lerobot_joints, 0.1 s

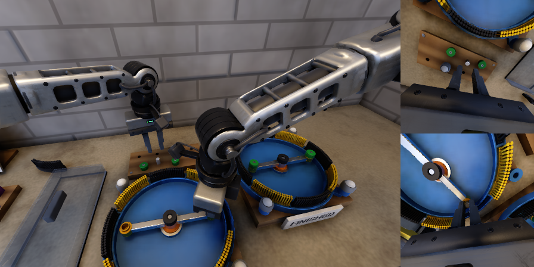R joints 111 29 -116 128 -85 66 33, 306 -80 84, 0 1 -100, 87 -49 0, 11. L joints 96 12 -101 71 -82 83 -112, 516 39 98, 0 1 -100, -19 98 0, 24. Torso joints 412. Base. Camera 124 -17 446, 76 -16 -63, -20 -98 0
{"right_j1.pos": 110.7, "right_j2.pos": 28.9, "right_j3.pos": -115.6, "right_j4.pos": 128.3, "right_j5.pos": -84.8, "right_j6.pos": 66.3, "right_j7.pos": 33.3, "right_grip.pos": 10, "left_j1.pos": 95.8, "left_j2.pos": 12.4, "left_j3.pos": -101.3, "left_j4.pos": 70.7, "left_j5.pos": -81.6, "left_j6.pos": 82.6, "left_j7.pos": -112.0, "left_grip.pos": 22, "t1.pos": 411.8, "forward.pos": 0.0, "left.pos": 0.0, "turn_left.pos": 0.0}

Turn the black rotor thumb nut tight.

{"right_j1.pos": 110.9, "right_j2.pos": 28.4, "right_j3.pos": -115.4, "right_j4.pos": 127.9, "right_j5.pos": -84.0, "right_j6.pos": 67.0, "right_j7.pos": 33.1, "right_grip.pos": 23, "left_j1.pos": 95.8, "left_j2.pos": 12.5, "left_j3.pos": -101.3, "left_j4.pos": 70.7, "left_j5.pos": -81.6, "left_j6.pos": 82.7, "left_j7.pos": -112.0, "left_grip.pos": 22, "t1.pos": 411.8, "forward.pos": 0.0, "left.pos": -0.1, "turn_left.pos": 0.0}
